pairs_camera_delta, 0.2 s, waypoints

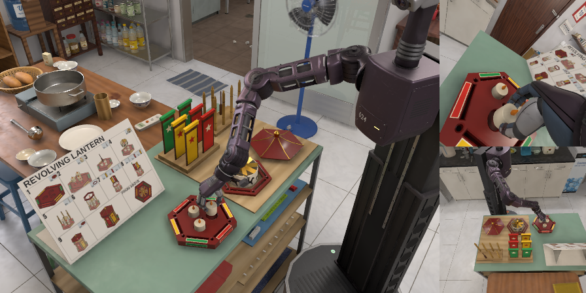R -31 200 1326, 0 78 62, -92 24 -30, 30, tips 13 15 104, 20 58 105, 5 58 105, -9 36 47, -19 35 43. Base. Camera 1049, 0 -78 -62

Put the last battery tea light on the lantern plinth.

position x=-1 y=+3 z=+2 rotation rx=+0.1 ry=+0.0 rz=-0.2 grip=-15 thumb thumb_x=+0 thumb_y=+11 thumb_z=-2 index index_x=-1 index_y=-5 index_z=-1 middle middle_x=+0 middle_y=-5 middle_z=-1 ring ring_x=+0 ring_y=-1 ring_z=+1 little little_x=+0 little_y=+0 little_z=+0 | base forward=+0 left=+0 turn_left=+0.0
